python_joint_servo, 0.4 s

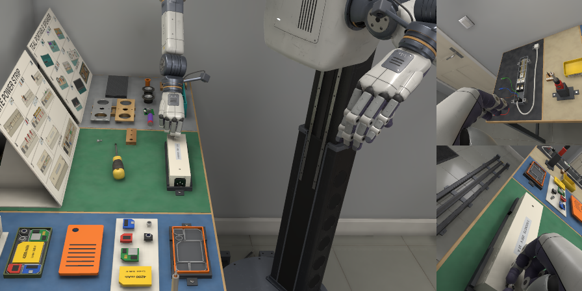R joints 33 79 -98 114 25 -5 16, 268 -289 43, 0 0 -100, 53 85 0, 0, tips 17 34 106, 19 55 108, 7 44 66, -10 41 60, -21 40 54. L joints -9 75 41 120 78 -89 19, 428 455 466, 0 0 -100, -100 0 0, 96, tips 15 12 123, 21 -106 124, 4 -106 125, -13 -107 122, -28 -104 102. Torso joints 879. Base. Camera 1131 881 846, -58 -65 -49, -78 62 10
right.servo_j([0.580, 1.376, -1.713, 1.996, 0.438, -0.091, 0.280])
right.gripper.move(0.000)
right.move_thumb(0.017, 0.034, 0.106)
right.move_index(0.019, 0.055, 0.108)
right.move_middle(0.007, 0.044, 0.066)
right.move_ring(-0.010, 0.041, 0.060)
right.move_little(-0.021, 0.040, 0.054)
left.servo_j([-0.164, 1.307, 0.710, 2.086, 1.356, -1.558, 0.334])
left.gripper.move(0.096)
left.move_thumb(0.015, 0.012, 0.123)
left.move_index(0.021, -0.106, 0.124)
left.move_middle(0.004, -0.106, 0.125)
left.move_ring(-0.013, -0.107, 0.122)
left.move_little(-0.028, -0.104, 0.102)
torso.move(0.879)
base.move(0.000, 0.000, 0.000)

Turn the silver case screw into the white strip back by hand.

right.servo_j([0.579, 1.375, -1.713, 1.994, 0.438, -0.090, 0.280])
right.gripper.move(0.011)
right.move_thumb(0.017, 0.030, 0.106)
right.move_index(0.017, 0.067, 0.107)
right.move_middle(0.007, 0.044, 0.072)
right.move_ring(-0.010, 0.040, 0.064)
right.move_little(-0.022, 0.040, 0.055)
